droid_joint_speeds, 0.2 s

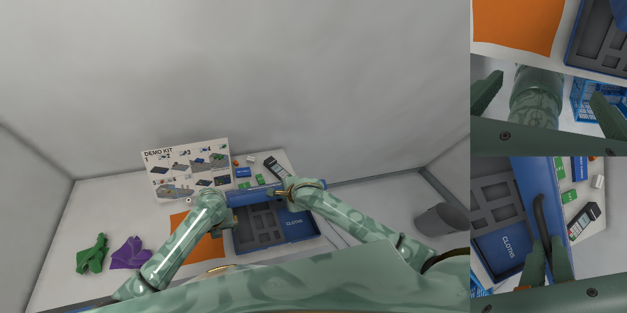R joints -3 36 -31 110 32 -77 -27, 369 -259 300, 47 -1 -88, 88 0 47, 10. L joints 9 0 -48 91 48 -121 90, 286 6 284, 0 0 -100, 0 -100 0, 110. Torso joints 706. Base. Head -12 52. Camera 86 -15 937, 61 -12 -78, -20 -98 0

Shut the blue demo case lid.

[-0.37, 0.05, -0.05, 0.05, -0.51, 0.40, 0.10, 0.94, 0.01, 0.00, 0.00, -0.01, 0.00, 0.00, 0.00, 0.00, 0.000, 0.000, 0.000, 0.00, 0.00, 0.00]
